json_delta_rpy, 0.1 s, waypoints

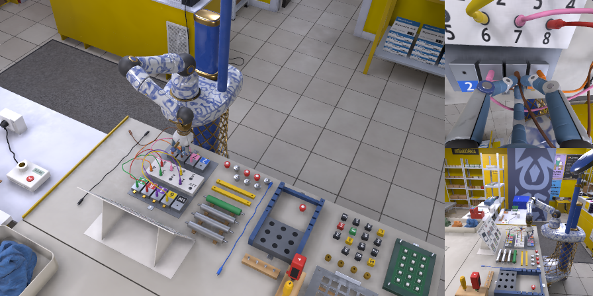R 382 184 911, -5 -13 -99, -42 -89 14, 7, tips 0 -11 147, 10 6 146, -10 6 146. Base. Camera 1516 964 2382, -62 -31 -72, -49 87 4

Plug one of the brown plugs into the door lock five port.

{"arm": {"position": {"x": -0.8, "y": -0.6, "z": -2.3}, "rotation": {"roll": 4.5, "pitch": -1.6, "yaw": -0.1}, "thumb": {"thumb_x": 0.0, "thumb_y": -0.1, "thumb_z": 0.0}, "index": {"index_x": 0.1, "index_y": 0.1, "index_z": 0.0}, "middle": {"middle_x": 0.1, "middle_y": -0.3, "middle_z": 0.0}}, "base": {"forward": -0.1, "left": -0.2, "turn_left": 0.0}}
